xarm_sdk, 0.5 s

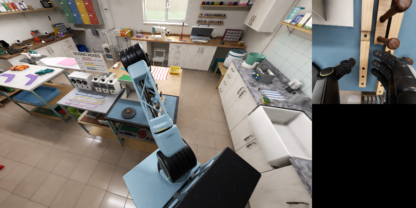R 635 -285 76, 0 0 -100, -77 -64 0, 46, tips 0 -36 176, 30 33 178, 0 33 178, -30 33 178. Base. Camera 4 155 947, 54 -41 -73, -61 -79 0
arm.set_servo_cartesian([635.2, -284.6, 76.3, 179.9, -0.2, -50.2])
arm.set_gripper_position(255)
arm.move_thumb(0.0, -36.1, 175.6)
arm.move_index(30.3, 33.2, 178.1)
arm.move_middle(0.0, 32.9, 178.0)
arm.move_ring(-30.3, 33.2, 178.1)
base.move(0.0, 0.0, 0.0)

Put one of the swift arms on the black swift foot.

arm.set_servo_cartesian([633.2, -284.9, 39.0, 179.9, -0.1, -50.1])
arm.set_gripper_position(257)
arm.move_thumb(0.0, -35.8, 175.8)
arm.move_index(30.3, 33.6, 178.1)
arm.move_middle(0.0, 33.4, 178.1)
arm.move_ring(-30.3, 33.6, 178.0)
